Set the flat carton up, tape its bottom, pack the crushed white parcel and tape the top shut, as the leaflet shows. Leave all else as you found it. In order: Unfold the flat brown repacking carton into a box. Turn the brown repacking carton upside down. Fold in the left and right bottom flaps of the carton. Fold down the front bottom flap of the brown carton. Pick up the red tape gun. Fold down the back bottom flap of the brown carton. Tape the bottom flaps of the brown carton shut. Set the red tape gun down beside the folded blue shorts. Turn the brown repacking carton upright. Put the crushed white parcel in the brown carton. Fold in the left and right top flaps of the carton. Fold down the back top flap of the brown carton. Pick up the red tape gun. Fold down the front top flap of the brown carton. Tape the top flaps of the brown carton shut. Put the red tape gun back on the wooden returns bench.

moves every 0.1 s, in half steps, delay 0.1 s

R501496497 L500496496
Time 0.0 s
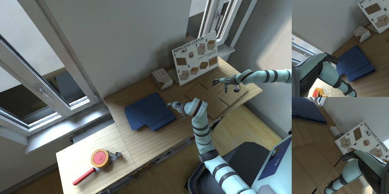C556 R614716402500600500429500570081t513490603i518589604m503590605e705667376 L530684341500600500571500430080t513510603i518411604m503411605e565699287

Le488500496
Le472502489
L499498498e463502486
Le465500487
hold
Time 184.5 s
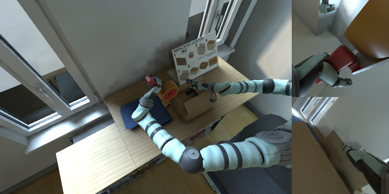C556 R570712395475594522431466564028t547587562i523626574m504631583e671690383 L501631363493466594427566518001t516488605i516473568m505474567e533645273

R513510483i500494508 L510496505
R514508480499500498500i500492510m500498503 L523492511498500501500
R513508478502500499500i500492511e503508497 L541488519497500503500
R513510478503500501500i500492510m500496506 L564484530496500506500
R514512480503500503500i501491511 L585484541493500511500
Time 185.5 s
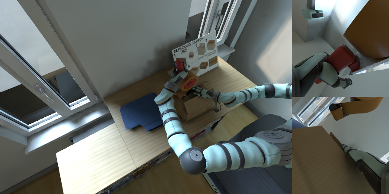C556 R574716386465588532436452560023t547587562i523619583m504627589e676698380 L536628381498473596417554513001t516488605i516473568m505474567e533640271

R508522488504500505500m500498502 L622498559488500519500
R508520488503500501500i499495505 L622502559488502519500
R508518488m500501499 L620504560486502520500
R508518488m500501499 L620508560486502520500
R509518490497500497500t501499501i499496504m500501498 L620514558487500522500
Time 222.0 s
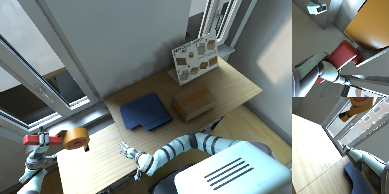C556 R466718294486598513427480566025t546587562i523621581m504628585e552702308 L390633301484466592425566511001t513485608i517472569m503472568e411635204

hold
R515492505
R528484513
R547476523
R563468532e544512520
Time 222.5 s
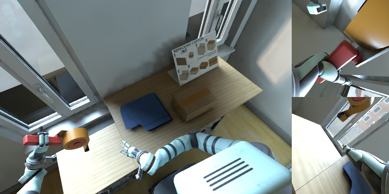C556 R469716295485598513427480566025t546587562i523621581m504628585e554702309 L390633301484466592425566511001t513485608i517472569m503472568e411635204

R580460543e557512526
R593454551e567514524
R600452552e569514519
R600452551e566510516
R588456547e556504513
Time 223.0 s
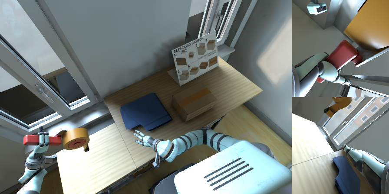C556 R490706307485598513427480566025t546587562i523621581m504628585e571706315 L390633301484466592425566511001t513485608i517472569m503472568e411635204

R572464539e547502511
R553474527e533500507
R534482517
R518490508
hold
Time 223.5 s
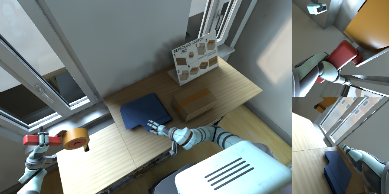C556 R507698316485598513427480566025t546587562i523621581m504628585e583707318 L390633301484466592425566511001t513485608i517472569m503472568e411635204

hold
hold
L504494500
L511498507497502499500
L523504521494504496500
L535508536492508495500e495516515
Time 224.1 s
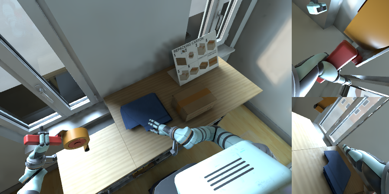C556 R508697317486598513427480566025t546587562i523621581m504628585e583707318 L390634302484466593425566511001t513485608i517472569m503472568e411635204

L546512549489510493500e492524520
L555518556485512493500e494530525
L563518560478514491500e495534521
L569518560473512491500e496532518
L573518558471510490500e497530520
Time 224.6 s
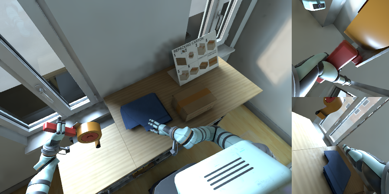C556 R508698317486598513427480566025t546587562i523621581m504628585e583707318 L403639316492479597430571510001t513485608i517472569m503472568e410642210

L571516555466510489500e498530518
L567514548462508489500e499526515
L559510540457502488500e500520506
L550508533453496488500e500508506
L532506524448488485500e500484504
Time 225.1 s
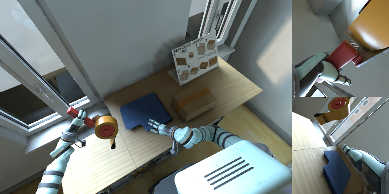C556 R508697317486598513427480566025t546587562i523621581m504628585e583707318 L420646331498511599436576490001t513485608i517472569m503472568e410649213

L507504514442476481500e500452500
L488514502445468478500e499458498
L481526494457470482500e500508496
L481536490467474485500e501562504
L475548486473472484500e506594504
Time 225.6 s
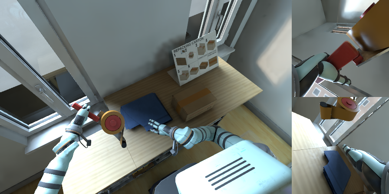C556 R508697317485598513427480566025t546587562i523621581m504628585e583707318 L420652334484554583455570445000t513485608i517472569m503473567e410647213

L462568478474464482500e517620506
L451590465473456478500e534642506
L442608447474448476500e555654499
L435620428476442475500t501493500e573652490
L437620410480442475500t500493500e589636480
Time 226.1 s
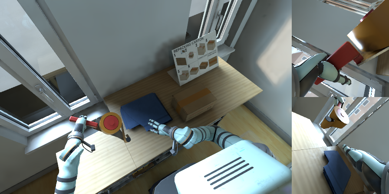C556 R508697317486598513427480566025t546587562i523621581m504628585e583707318 L406679324469578555496557418000t513485608i516472570m503473567e421688212

L445616397485444476500t499493500e598620472
L453608390490446478500e602600469
L464602385493448481500t499492500e602582464
L475592386494454483500e599564463
L483580391494458485500e591548464
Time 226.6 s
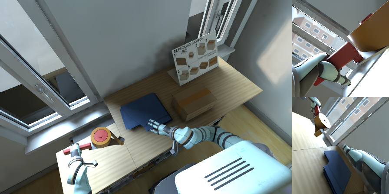C556 R508697317486598513427480566025t546587562i523621581m504628585e583707318 L392708297465588532542545422001t511486608i516472570m503473567e443710203

L493564405498466488500e578534469
L499546422499474492500
L501530446500480494500
L502514471500488496500
L502502489
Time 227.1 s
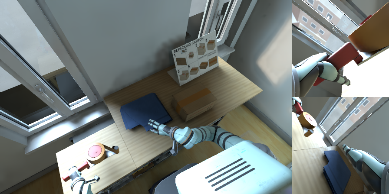C556 R508697317486598513427480566025t546587562i523621581m504628585e583707318 L389725273466592519566538436000t511485608i516472570m503474567e461718195

hold
L504492500503500497500
L504492500
L504494499504500499500
L504502499506500498500
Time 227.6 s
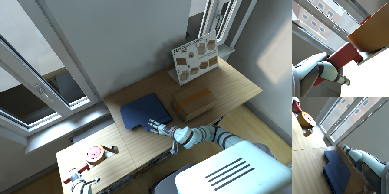C556 R508697317486598513427480566025t546587562i523621581m504628585e583707318 L389726272466592519568538437000t511485608i516472570m503474567e462718194

L506510498
L508522497508502497500
L508534497511502496500
L507542495511502494500
L505544496509502495500
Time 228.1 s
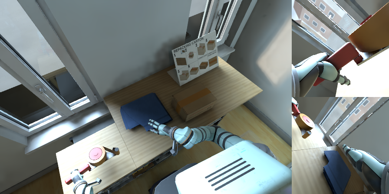C556 R508697317486598513427480566025t546587562i523621581m504628585e583707318 L390733272467592524568540439000t511484608i516472570m503474567e466719191

L506536498
L506526498506500498500
L504514499
L502506499
hold
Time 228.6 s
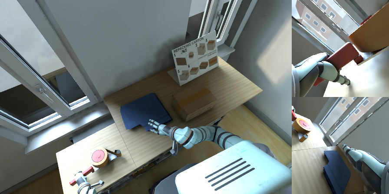C556 R508697317486598513427480566025t546587562i523621581m504628585e583707318 L390742271468591527568541439000t511484608i516472570m503474567e468719191

Lt503495500
Lt505495500
Lt506496500
L503504501500500500500t504497500i500501497m500501494
L503504501499500498500t501499500i500500499m500500498
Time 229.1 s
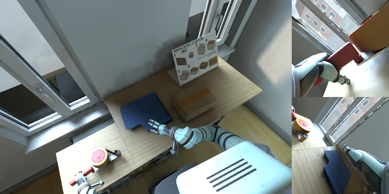C556 R508697317485598513427480566025t546587562i523621581m504628585e583707318 L390742271469591526568541439000t512483608i516472570m503474567e468719191

L502504499498502494500t499502500i500499500m500499500
L503504497494504489500t499503500i500499500m500499500
L504504494493504486500t499504500
L505504492489504483500i500500499
L507502489487506481500t500515500i501493515m501495512
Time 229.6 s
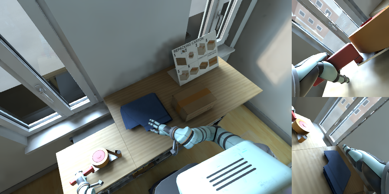C556 R508698317485598513427480566025t546587562i523621581m504628585e583707318 L391743271474594521569534435000t511479607i516470572m503473569e465718190

L507502489484508480500t500527498i502473529m502476529
L507504489484508480500t501535495i503456529m501464531
L507506489484506480500t501534493i501460517m500464522
L507506489485506482500t502527492i499485504m498467509
L504500492489506487500i499505499m498479503
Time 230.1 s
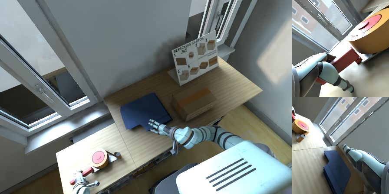C556 R508697317485598513427480566025t546587562i523621581m504628585e583707318 L393744268492599508569512428056t512506605i519432605m504441602e456714190

L504494494492504490500t500498501i499508499m500499500
L505484496495502493500t499489504i500501501m501505500
L504470499t499487504i500495501m501505500
L502446499t500489503i500495501
L502424499t500493501i500496500
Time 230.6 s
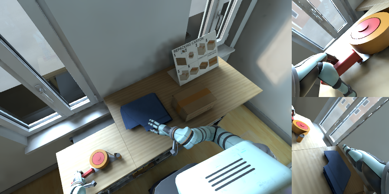C556 R508697317485598513427480566025t546587562i523621581m504628585e583707318 L394742267500600502567501426066t513509604i518433605m504429604e451712190

L502414499t500495500i500497500m500499500
L501416497t500496500i500497500m500498501e465478504
L501436497t500496500e472484506
L502458499t500496500e481488505
L502478499t500495500
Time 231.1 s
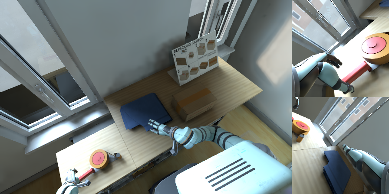C556 R508697317486598513427480566025t546587562i523621581m504628585e583707318 L393722266500600502567501426060t513501605i518428605m504427605e443707190

L502490499t500495500
hold
hold
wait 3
L499496498
hold
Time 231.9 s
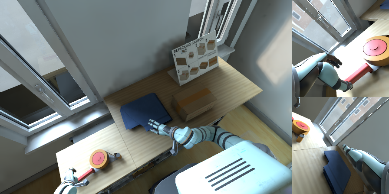C556 R508697317486598513427480566025t546587562i523621581m504628585e583707318 L393720267500600502567501426055t513495605i518427605m504427606e442706190

L502496499
hold
hold
hold
hold
